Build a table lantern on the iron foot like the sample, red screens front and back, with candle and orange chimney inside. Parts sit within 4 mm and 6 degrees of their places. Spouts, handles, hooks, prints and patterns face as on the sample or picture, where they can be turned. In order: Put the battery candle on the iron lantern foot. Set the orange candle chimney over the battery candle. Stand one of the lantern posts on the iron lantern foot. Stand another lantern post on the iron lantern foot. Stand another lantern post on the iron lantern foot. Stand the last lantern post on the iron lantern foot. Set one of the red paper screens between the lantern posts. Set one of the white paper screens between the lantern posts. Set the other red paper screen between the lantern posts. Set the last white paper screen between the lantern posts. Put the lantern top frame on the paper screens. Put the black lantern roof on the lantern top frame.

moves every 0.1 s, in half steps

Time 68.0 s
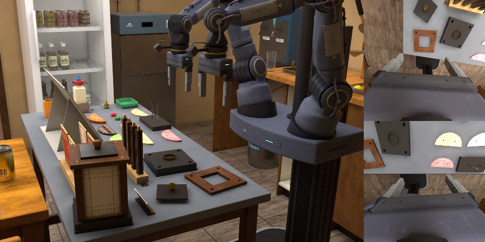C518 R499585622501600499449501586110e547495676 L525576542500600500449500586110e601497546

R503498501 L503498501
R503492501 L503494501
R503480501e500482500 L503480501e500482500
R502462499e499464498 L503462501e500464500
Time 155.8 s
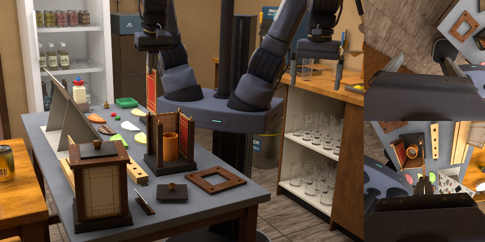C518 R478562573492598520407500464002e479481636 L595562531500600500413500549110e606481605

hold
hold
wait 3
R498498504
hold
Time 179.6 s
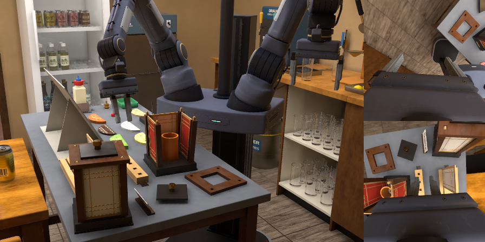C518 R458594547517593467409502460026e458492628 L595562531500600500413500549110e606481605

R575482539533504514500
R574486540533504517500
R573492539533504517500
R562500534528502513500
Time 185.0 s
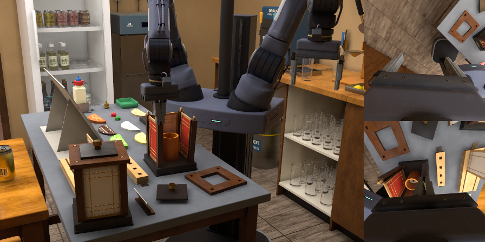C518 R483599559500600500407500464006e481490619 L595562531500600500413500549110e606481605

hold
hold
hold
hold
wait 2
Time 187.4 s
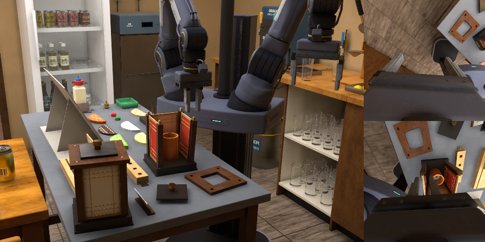C518 R511591568500600500407500464026e492485627 L595562531500600500413500549110e606481605

R510502505
hold
hold
R499512506
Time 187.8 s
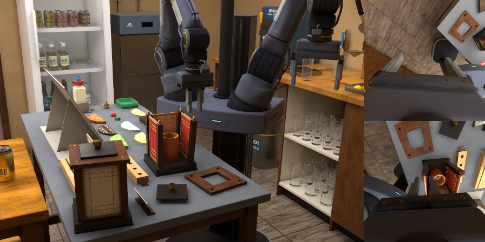C518 R511592568500600500407500464026e493485626 L595562531500600500413500549110e606481605

R497526507e510506489
R497532507e512508485
R499528506
R499516503
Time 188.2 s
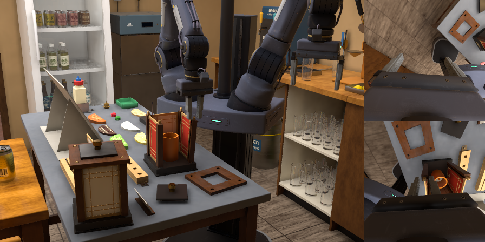C518 R511598568500600501407500464026e494486624 L595562531500600500413500549110e606481605

hold
hold
R498498504500500500474
hold
hold
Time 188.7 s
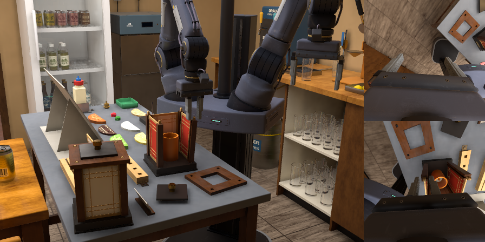C518 R511598568500600501407500464025e494486623 L595562531500600500413500549110e606481605

hold
hold
hold
hold
hold
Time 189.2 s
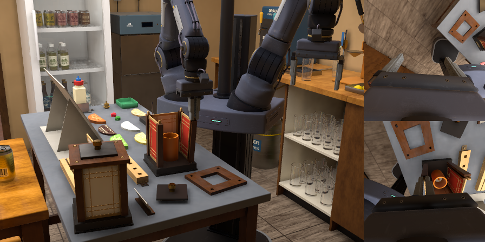C518 R511598568500600501407500464006e495486623 L595562531500600500413500549110e606481605

R498498508
R496498512
R492498510
R490500507
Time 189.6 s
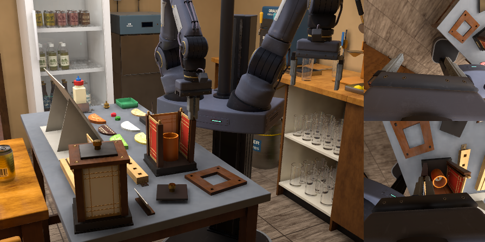C518 R510598569500600500407500464006e494486624 L595562531500600500413500549110e606481605

R489502502
R491508501
R496514500
R498520504
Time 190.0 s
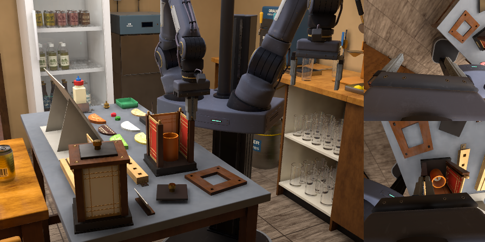C518 R509599569500600500407500464006e493486624 L595562531500600500413500549110e606481605

R498520504
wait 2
R499512506
R499506506
R498500504
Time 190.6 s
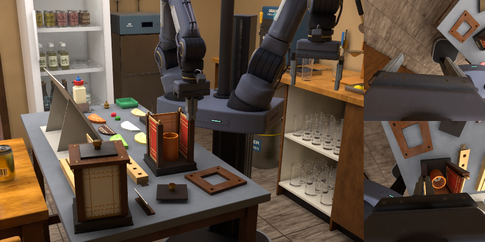C518 R509599569500600500407500464006e493486624 L595562531500600500413500549110e606481605

R498496504
hold
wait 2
R498494504
R498492504
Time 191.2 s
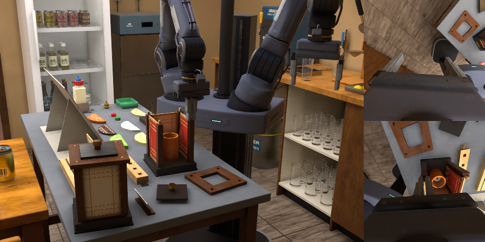C518 R509599569500600501407500464006e493486624 L595562531500600500413500549110e606481605

hold
hold
R499492503500500500520
hold
hold
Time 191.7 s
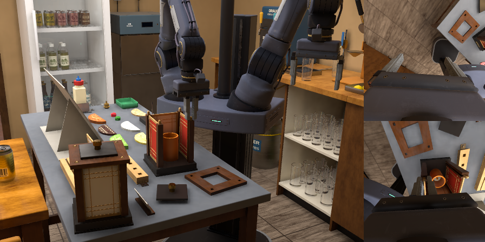C518 R509598569500600500407500464021e493486624 L595562531500600500413500549110e606481605

R500496504
hold
hold
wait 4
R498502501
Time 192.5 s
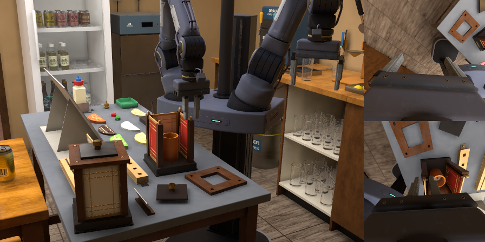C518 R509598569500600501407500464026e493486624 L595562531500600500413500549110e606481605

hold
hold
hold
R499476506
